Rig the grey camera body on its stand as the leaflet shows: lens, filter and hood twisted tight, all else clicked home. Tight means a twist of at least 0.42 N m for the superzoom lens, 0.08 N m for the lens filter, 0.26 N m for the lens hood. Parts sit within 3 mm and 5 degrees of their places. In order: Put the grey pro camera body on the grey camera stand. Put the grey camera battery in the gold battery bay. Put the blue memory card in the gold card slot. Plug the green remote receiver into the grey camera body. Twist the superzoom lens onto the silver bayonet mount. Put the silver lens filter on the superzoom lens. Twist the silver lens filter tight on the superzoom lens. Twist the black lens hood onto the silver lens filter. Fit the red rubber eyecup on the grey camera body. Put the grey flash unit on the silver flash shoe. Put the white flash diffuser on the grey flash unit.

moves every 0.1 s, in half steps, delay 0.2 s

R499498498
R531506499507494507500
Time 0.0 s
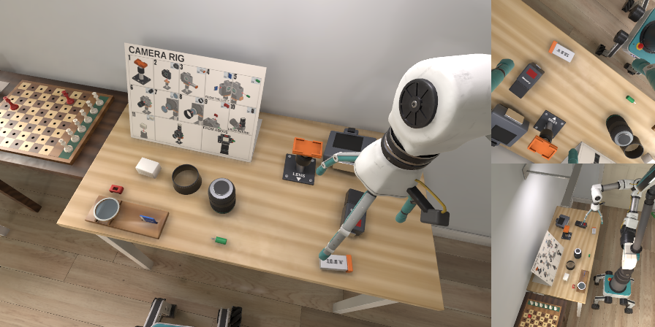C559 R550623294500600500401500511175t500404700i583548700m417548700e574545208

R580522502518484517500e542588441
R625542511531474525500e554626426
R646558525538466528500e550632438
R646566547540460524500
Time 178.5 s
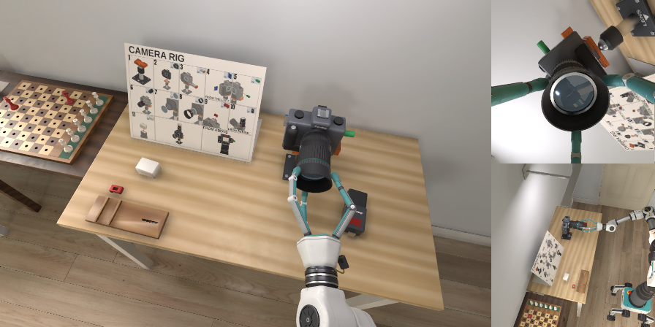C559 R543643322507505600407536505084t500455699i545525699m460529699e556607168

R494492444i504503500m492500500
R494492437i501501500
R492494448t500499501i498500501m498499501
R493496471m499499501
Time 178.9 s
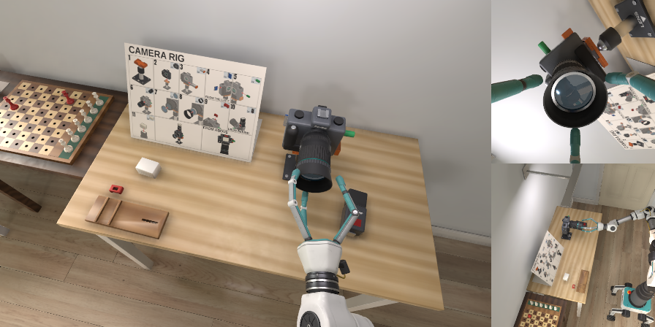C559 R542642316508505600407536505101t500444699i551529699m452530699e555606161

Ri499500500
hold
hold
R468492459486488504500t500502500i498499500m502499500
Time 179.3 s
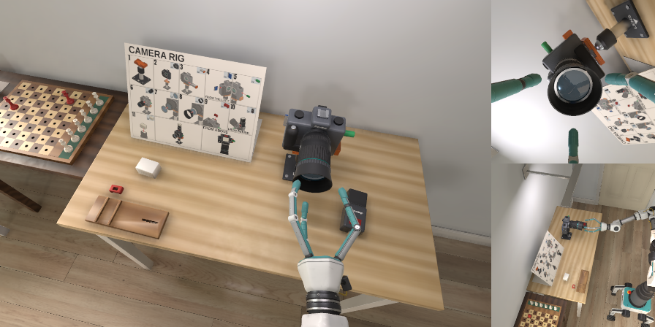C559 R542642311507505600407536505100t500444700i549528700m451529700e555606158

R441490422474478508500t500508500i493496500m507496500
R426488407465476509500t500512500i490494500m510494500e481486400
R428492425467478508500t500512500i490494500m510494500e481488424
R431496447469478508500t500512500i490494500m510494500
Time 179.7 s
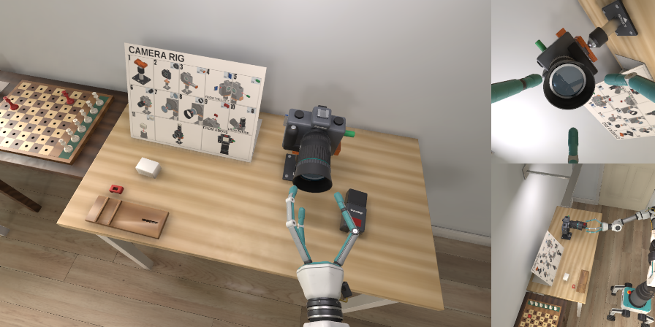C559 R536642304500514599406533495090t500449700i545526699m455526700e553604146

R433494458471478507500t500512500i490494500m510494500
R438492464474482508500t500503499i496498499m504498499
R442494474476486504500t500513497i484491497m516491496
R444496484479490504500t500502500i497498500m503498500e500464514
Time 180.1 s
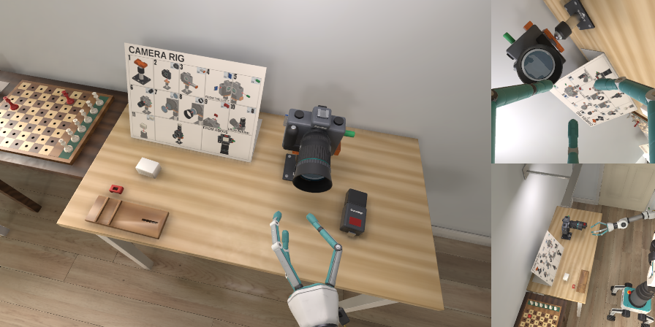C559 R525643293487531594406526478060t500465700i532518699m468518700e551598140

R448496487479490504500t500508499i491495499m510494499
R452496489479490504500t500496502i505503502m495503502
R451496487479490504500t500497501
R429500487472488504500m495503501
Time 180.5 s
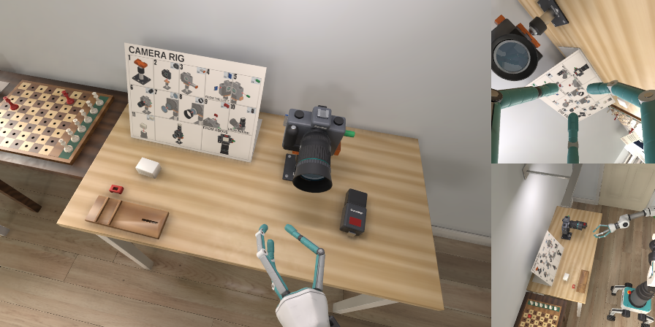C559 R517644289480543588407520469042t500472698i523514698m477513698e551592141

R394508489458486506500i501501500
R365514496447484504500
R354520508443488502500e525606661
R353522521444492499500e510616702
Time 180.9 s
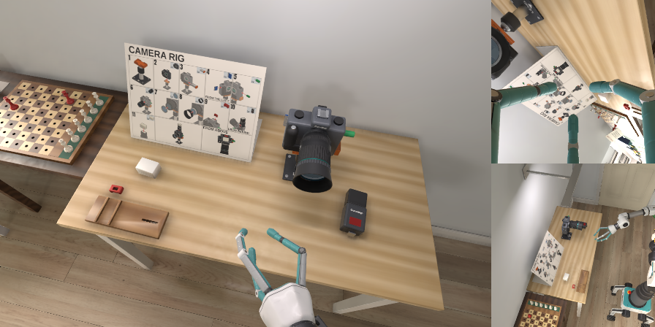C559 R499647287470560574410507458052t500468700i528516700m472516699e554597151

R352524531447496497500e482604733
R352526541450498493500e457582742
R350528549455500489500e430556741
R352528555458502487500
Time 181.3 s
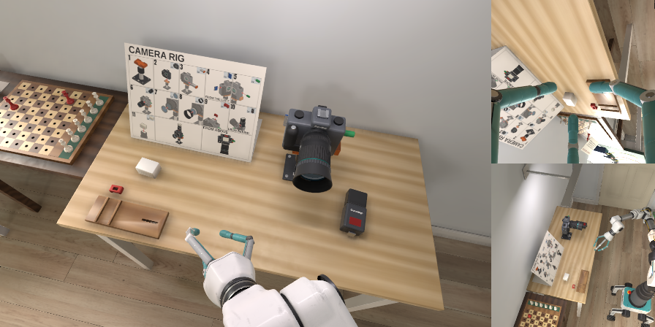C559 R478652289468578553411495454052t500468700i528516699m472516699e553616188

R354530561461502485500
R355530568466504484500
R358532573469504482500
R362532578472506483500
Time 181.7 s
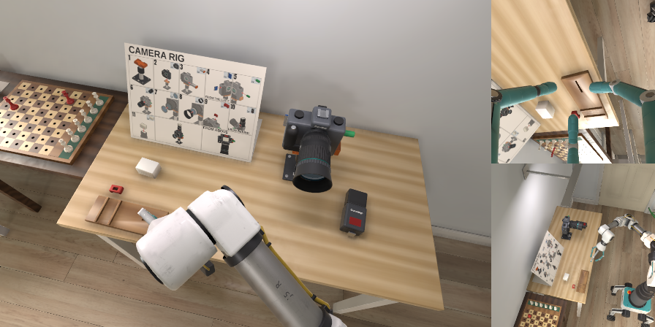C559 R450659300475592529410489457052t500468700i528516699m472516699e535620228

R365534583473506482500
R370534589475506481500
R372534593478506478500
R383532595482506481500
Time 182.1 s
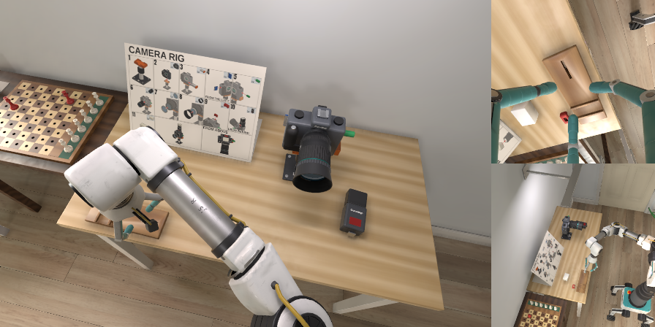C559 R428666314486598513408492462052t500468700i528516699m472516699e507618253

R397532595485506481500
R415532593489506483500
R439534572492504488500
R464538543497502492500
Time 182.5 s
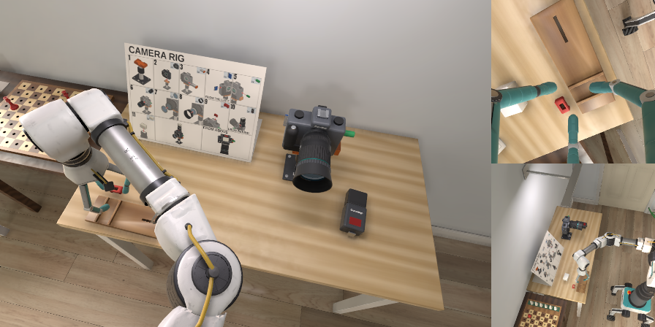C559 R412671328496600502406497466052t500468700i528516699m472516699e473612265

R484528520
hold
hold
hold
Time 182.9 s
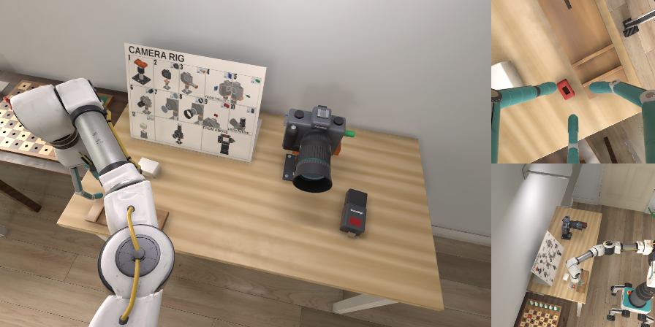C559 R406677335501600499406500467052t500468700i528516699m472516699e461611266

hold
hold
R499498498
R500500500
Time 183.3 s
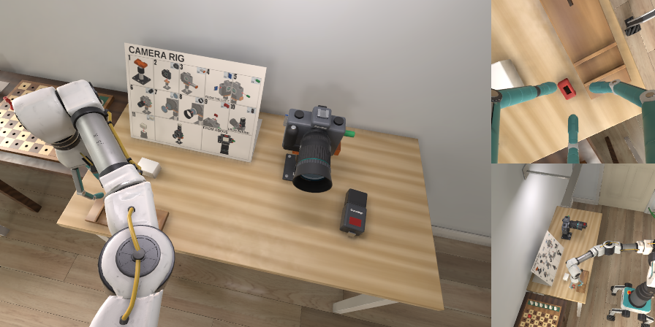C559 R406678336501600500406501467052t500468700i528516699m472516699e462611266

hold
hold
hold
R498520497
R498542497
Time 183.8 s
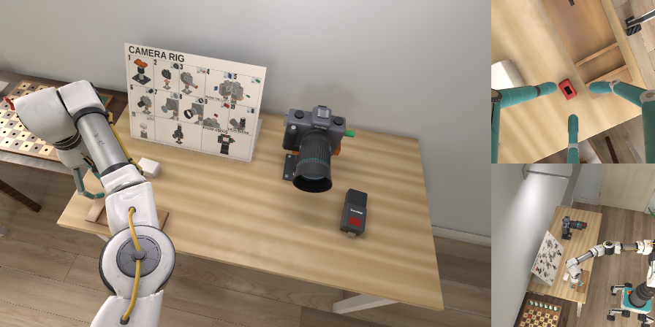C559 R406678336501600500406501467052t500468700i528516699m472516699e462611266

R498560497501502502500
R498562497
R498550497
R498536497
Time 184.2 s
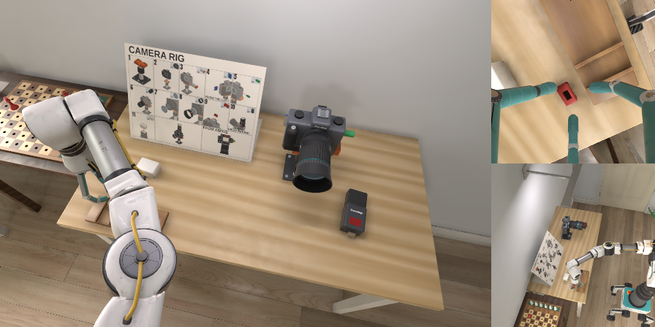C559 R406687336500600500405500467052t500468700i528516699m472516699e462616266

R499534498
Ri503502504
Ri504503506
Ri505504507
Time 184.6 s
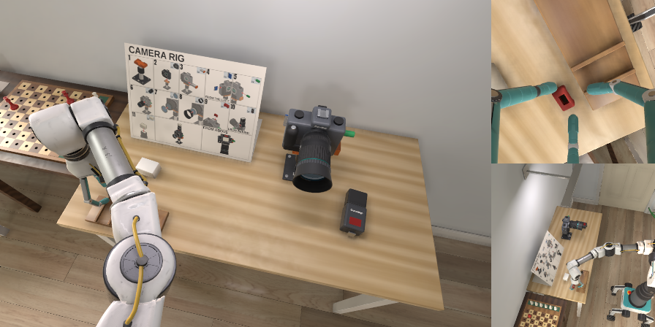C559 R406688335499600499406498467049t500468700i525514695m472516699e461617265

Ri506505508
Rt500503500i505504506m502499500
Rt500509500i498500505m507496500
Rt500512500i494497504m510494500
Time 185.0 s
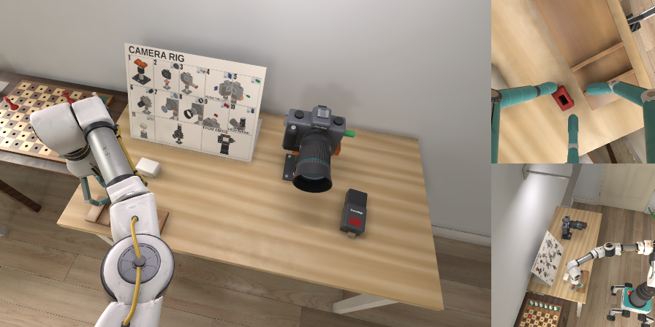C559 R406688335499600498406498467048t500468700i525513696m473516699e460616266

Rt500512500m510494500
Rt500512500i494498504m510494500
Rt500505500i494498504m504497500
Rt500505500m504497500
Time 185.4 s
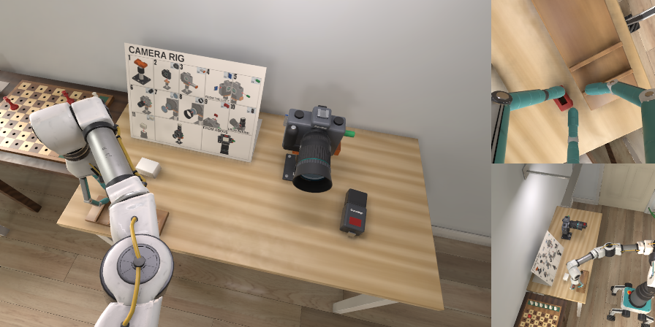C559 R405688334498600498406498467025t500486700i523512696m486508700e460617266

Rm503498500
hold
Ri494498504
Rm501500500
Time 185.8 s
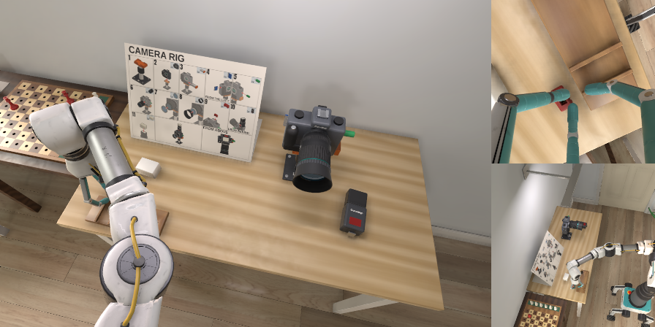C559 R405688334498600498406498467020t500489700i523512696m490506699e460617266

Rt500502499i502503503m503499499
Rt500507497i495499501m509495496
Rt500513495i487494499m516491493
Rt500514495i482491499m518490492
Rt500508497i487494501m510493496
Rt500498501i498501504m497498501
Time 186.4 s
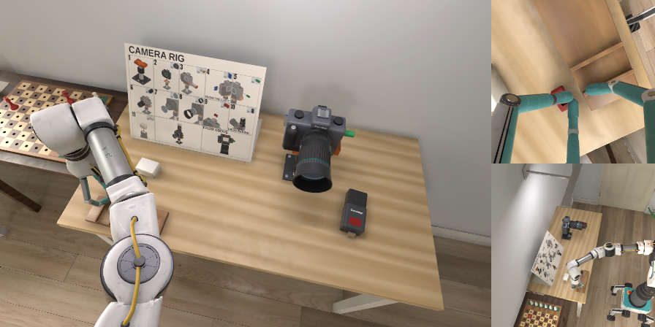C559 R405688334499600498406498467010t500495697i523512694m498504696e460617265

Rt500496501m495499501
Ri505503506
Rm499499500
Rt500506498i497498504m507495497
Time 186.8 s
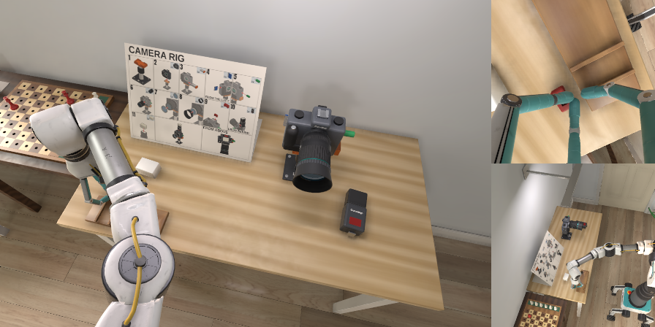C559 R405688335499600499406499467010t500492698i517510693m495504697e461617265

Rt500512495i489494501m515491493
Rt500512495i488494500m515491493
Rt500503499i498500504m503495498
Rt500496502i512507507m495499502
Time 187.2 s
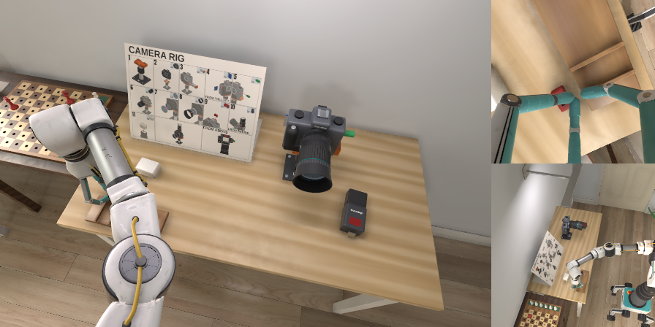C559 R406689335499600499405499467000t500496696i509504691m500504696e461617265

Rt500499501i504503503m502494498
Rt500505498i496499500m511489494
Rt500507497i494498499m513489493
Rt500506498m511489494
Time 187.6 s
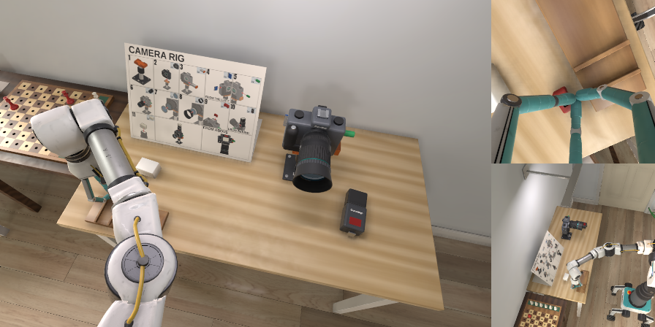C559 R406690335500600500405500468000t500498694i510505694m500506696e462617265

Rm510489494
Rt500504499
Rm510490494
hold
Rt500503500m509490495
Rt500503499
Rm509491495
Rt500503499
hold
Rt500502500
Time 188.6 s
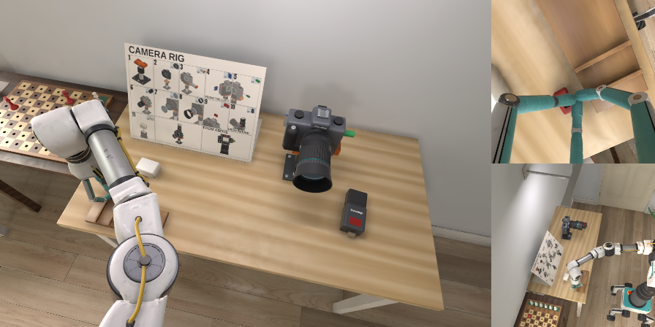C559 R406690335500600500405500468000t500498693i510504694m500506696e462618265

Rm508492495
hold
hold
Ri496499499
hold
Rt500501500m508493496
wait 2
Rt500501500
hold
Ri496499499
R499506498
R499490498m507494496
R499470498
R499460498
R499460498t500495502i505505502m498500501
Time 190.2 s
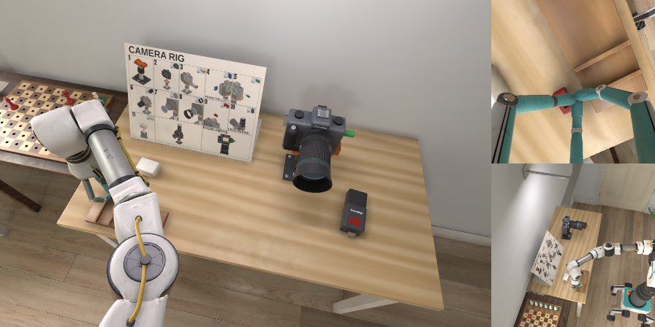C559 R406689335500600500405500468000t500496693i510503694m500506695e462617265

R498478497t500483505i507506505m487506505
Rt500486504i504504505
Ri498499503m491504504
Rt500499501i497499501m498500501
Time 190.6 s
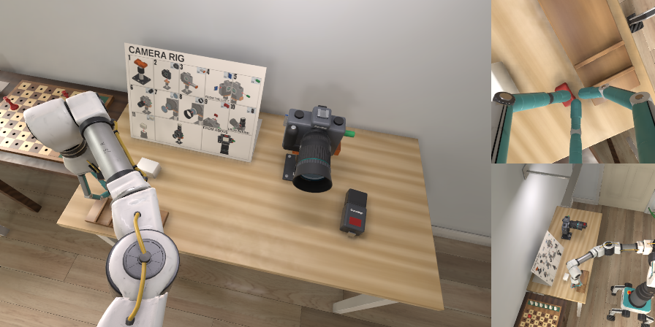C559 R406684336500600500405500468020t500482698i516509699m490510700e463615266

Rt500504501i496498500m500498500
Rt500500499i494496497m507494496
Rt500507497i485491494m516489493
Rt500499500i500500501m500499500
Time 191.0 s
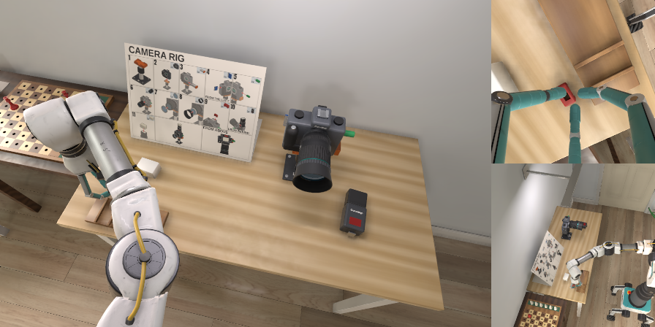C559 R406684336500600500405500468015t500484698i510506699m490509700e463615266

Rt500501502i504503503
Rt500497503
Rt500501501m498501501
R499496498t500499500i504503500m496502500
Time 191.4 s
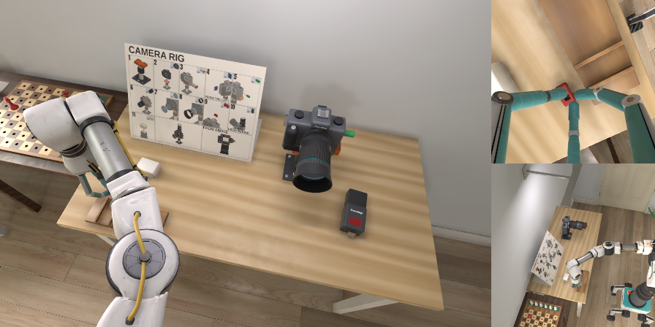C559 R406684335500600500405500468014t500484700i510505700m490507700e463615266

R499490503500518500500t500494500i509505500m491504500
R500482507500540500500t500488500i513507500m487507500
R501478512500558500500t500485500i514508500m485508500
R499476513500564500500t500490500i510506500m490505500
R502476513500566500500
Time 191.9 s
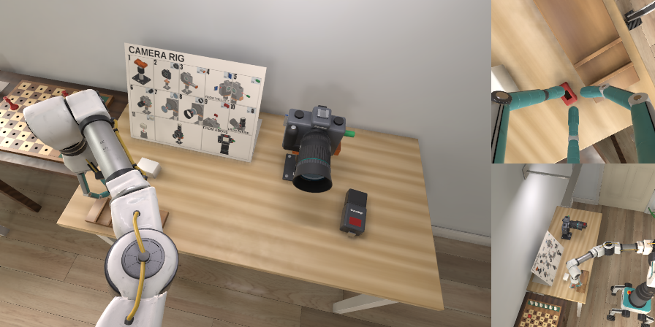C559 R406682337500600500401500485041t500472699i523513700m477514700e462613266

R502476513500566500500
R502476513500568500500
R499476513500568500500
R502478513500566500500
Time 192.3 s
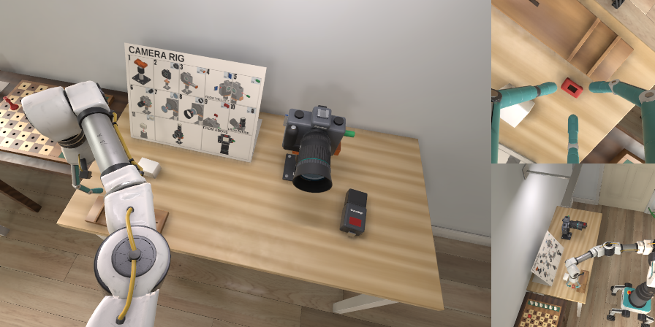C559 R407679339500600500402500520052t500468699i528516700m472516700e459610266

R502480513499564498500
R501494509501550497500
R499512506502534499500
R498520501
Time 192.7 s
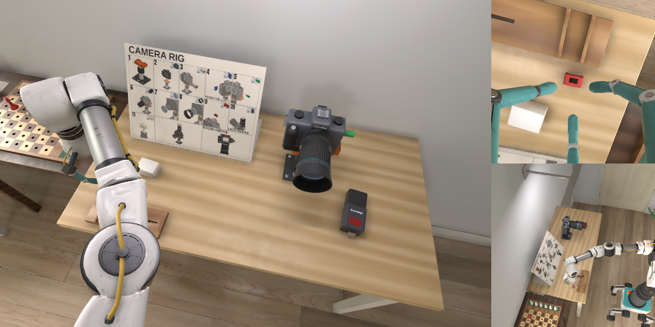C559 R407675342500600499419500559052t500468699i528516700m472516700e455607266

hold
hold
hold
hold
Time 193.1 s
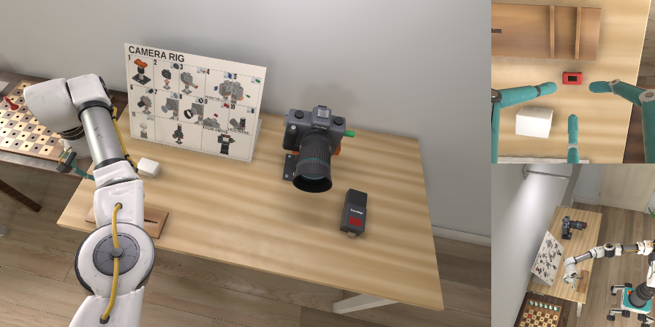C559 R407678343500600500424500565052t500468699i528516700m472516700e455609266

hold
R499498496
hold
hold
hold
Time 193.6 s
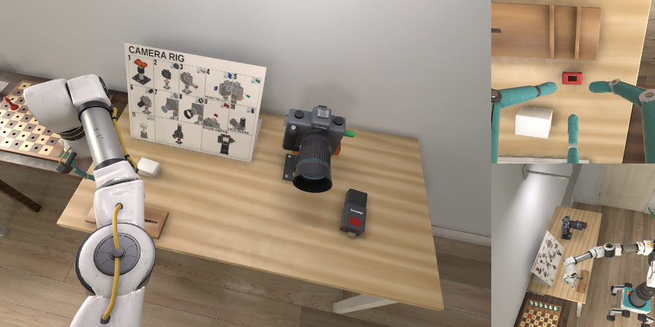C559 R407678343500600500424500565052t500468699i528516700m472516700e455609266

R498520497
R499542496
R499562496500502500500
R501562497
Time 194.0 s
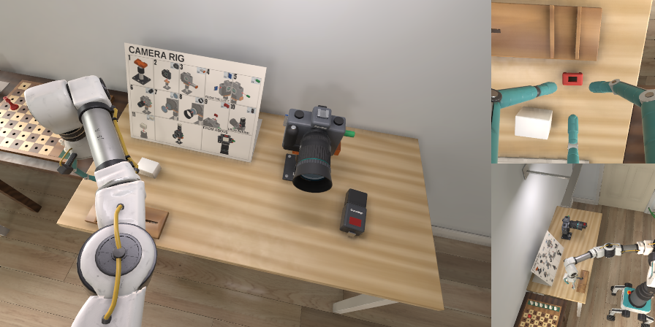C559 R407681342500600500424500565052t500468699i528516700m472516700e455610266

R498550497
R498536497
R498518497
hold
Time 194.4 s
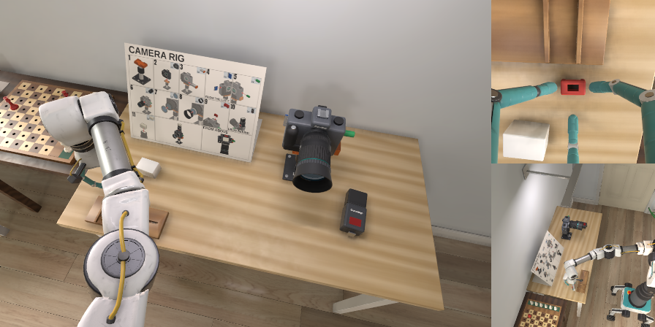C559 R407690342500600500424500565052t500468699i528516700m472516700e455615266

hold
hold
Rt500503500i497498500m503498500
Rt500508500i492496500m508496500
Rt500512500i489494500m511494500
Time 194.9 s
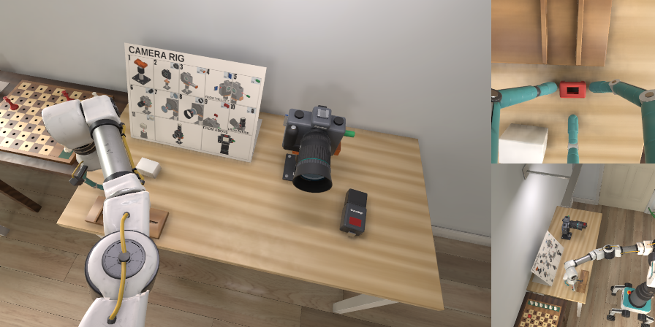C559 R407692342500600500424500565051t500468699i528516700m472516700e455616266

Rt500512500i489494500m511494500
Rt500499500i501499499m511494500
Rt500504498i493493497m503498498
Rt500511496i485488494m508495495
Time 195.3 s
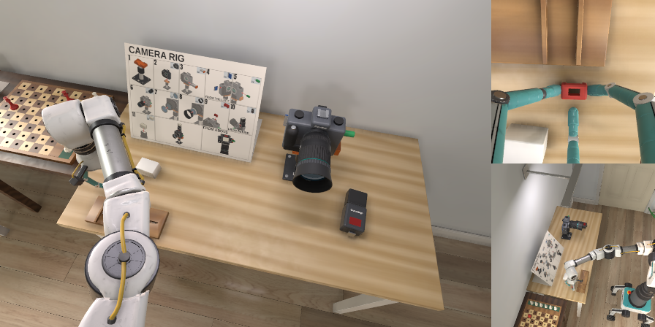C559 R407691342500600500424500565032t500474700i522515700m487508700e455616266

Rt500519494i478485492m513492493
R498494497t500519494i480483492m513492494
R499478498t500518495i483479493m508495497
R499460498i484478492
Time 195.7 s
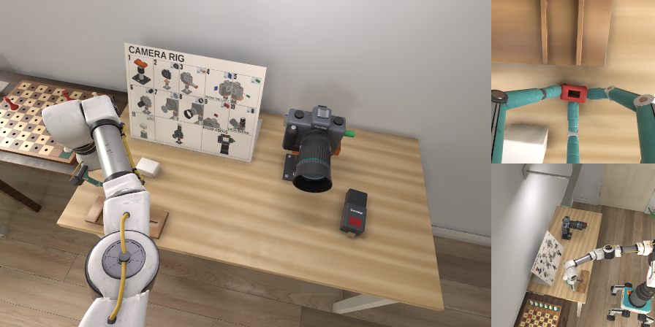C559 R407691342500600500424500565023t500477699i516517699m494503695e455616266

R499454498t500512497i491481495m501500500
R498462497i491480495
R498476497
Rt500514497
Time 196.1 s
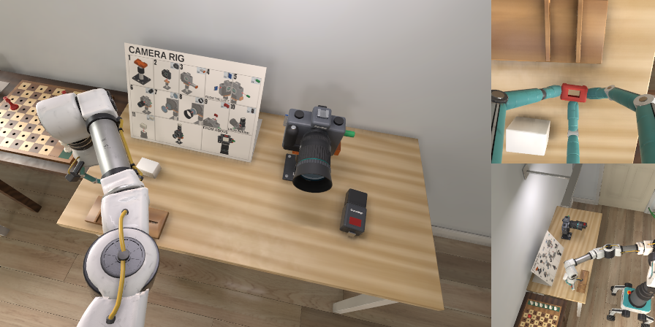C559 R407685342500600500424500565023t500476699i518515700m494504695e455613266

hold
Ri489480494
hold
R501490494499498496500t500516495i488479493m502499499
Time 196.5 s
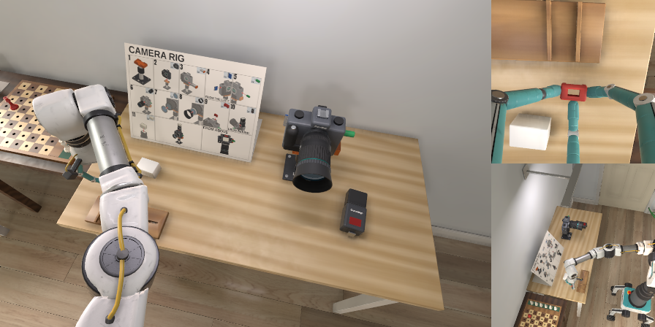C559 R407684342500600500424500565024t500476699i519515700m494504695e456612266

R512450482497484485500i487480494m504497499
R526404471492468474500t500516496m503498499
R540378459488452464500i486479493
R549380455482444462500t500516496i485478493m503499499
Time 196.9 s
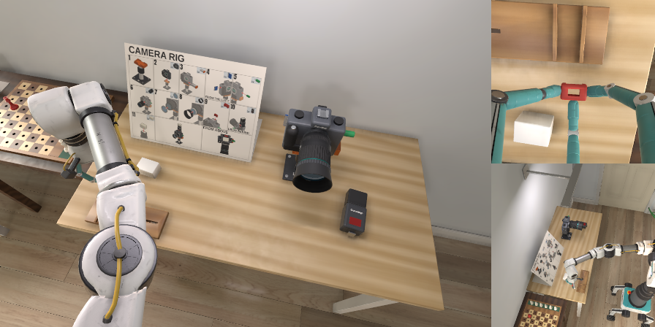C559 R410677340507600499419506559023t500476699i520514700m496503695e455608266

R555396456477440462500t500518495i483477492m505497498
R559408458474440464500i482477491
R562422459472438468500
R567434460470436472500e520444494
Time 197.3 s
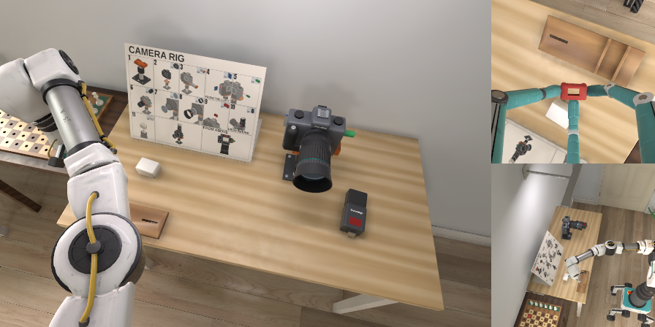C559 R421658333529595494408530526023t500476699i520514700m496503695e454596266

R573448461468436481500e540442495
R577460463465436487500e551434490
R579476464464436493500e565438486
R582490467464434500500i483476491e573440483
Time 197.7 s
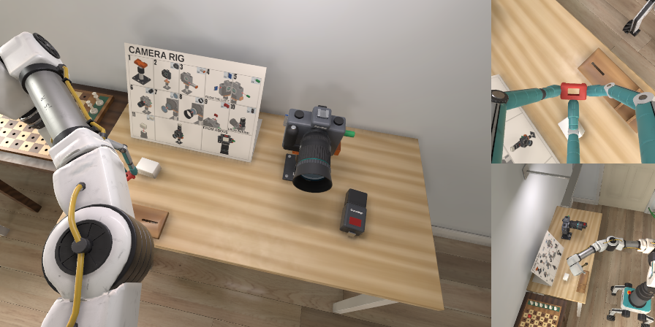C559 R434648326544589492411543484022t500476699i520514700m496503695e461586265

R584504468466434506500e585448480
R587516468467436515500e593450474
R587532471470436520500
R587544476473436525500
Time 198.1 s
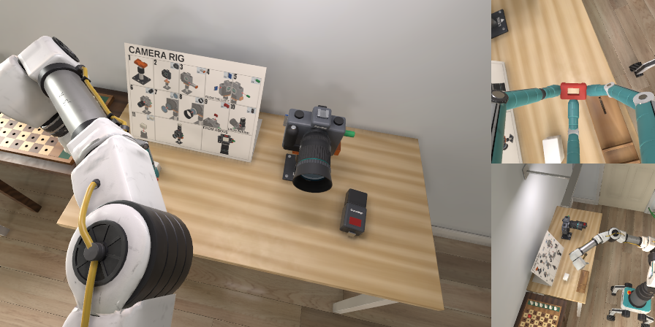C559 R449648321546589492425533443022t500476699i521513700m497502695e476575261

R587558478477436530500
R586570481482436534500
R585586484487438538500
R583598488493438540500
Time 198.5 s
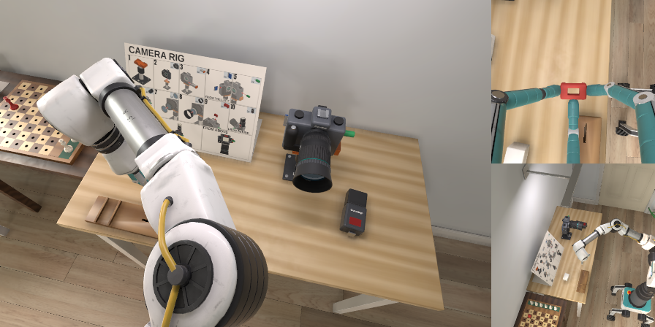C559 R465660317531595495453510412022t500476699i521513700m497502695e498577255

R579614493497442543500
R574622496502448539500
R554608498503462529500
R531582499502476518500
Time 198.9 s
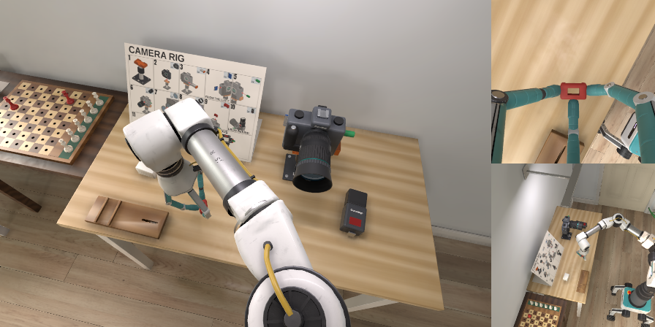C559 R476678316510599499480501402022t500476699i521513700m497502695e519590245

R509546499
R500520500502496503500m503498498
hold
hold
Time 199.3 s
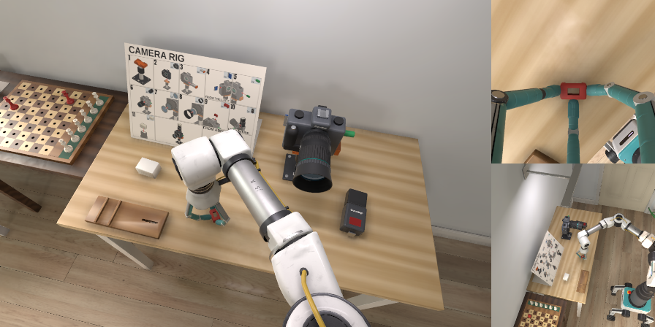C559 R480689316502600501491501400022t500476699i521513700m497502695e524598242

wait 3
R497496499
Ri482477491m502498499
hold
hold
R493508497501504494500
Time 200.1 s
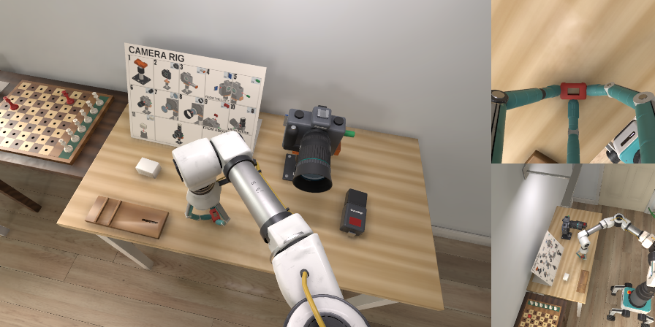C559 R480689317502600501491501400023t500476699i521513700m496502694e524598241

R492520496501508490500
R491520497501508490500
hold
hold
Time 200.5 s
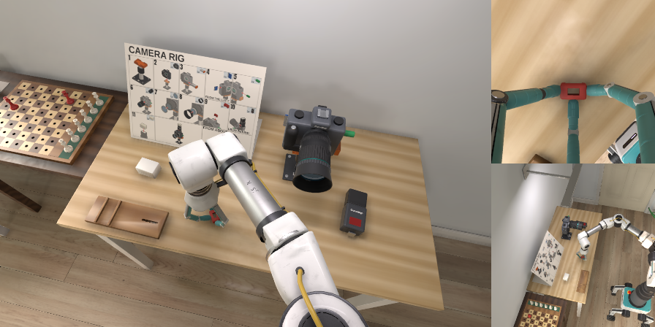C559 R479692316506600501488502401023t500476699i521513700m496502694e523598243

hold
Rt500514496i485485494m501498499
Rt500505499i495494499m500499500
Rt500499500i501500500m499500500
Rt500499500i502500500m499501500
